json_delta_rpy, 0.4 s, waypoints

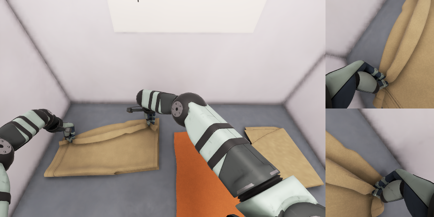R 617 -97 849, -36 12 -93, 88 -29 -38, 0, tips 12 32 104, 18 42 105, 4 43 105, -10 39 103. L 628 279 854, -35 12 -93, -88 29 37, 0, tips 14 -32 104, 18 -43 106, 4 -41 104, -11 -38 102. Base. Head -17 49. Camera 132 -22 1523, 63 -20 -75, -29 -96 0

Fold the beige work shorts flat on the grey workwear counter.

{"right": {"position": {"x": 4.4, "y": -1.7, "z": -0.2}, "rotation": {"roll": -0.2, "pitch": -0.4, "yaw": 0.0}, "grip": 0.51, "thumb": {"thumb_x": 1.1, "thumb_y": -23.6, "thumb_z": 0.9}, "index": {"index_x": 0.0, "index_y": 26.6, "index_z": -0.2}, "middle": {"middle_x": 0.3, "middle_y": 23.7, "middle_z": 0.4}, "ring": {"ring_x": -1.1, "ring_y": 28.4, "ring_z": 0.1}}, "left": {"position": {"x": 4.5, "y": -1.8, "z": 0.5}, "rotation": {"roll": -0.2, "pitch": -0.4, "yaw": 0.0}, "grip": 0.51, "thumb": {"thumb_x": -1.3, "thumb_y": 23.7, "thumb_z": -0.4}, "index": {"index_x": -0.2, "index_y": -25.5, "index_z": -0.7}, "middle": {"middle_x": 0.1, "middle_y": -27.3, "middle_z": 0.6}, "ring": {"ring_x": -1.0, "ring_y": -28.1, "ring_z": 0.9}}, "base": {"forward": -0.2, "left": 0.0, "turn_left": 0.0}, "head": {"pan": -0.1, "tilt": 0.0}}
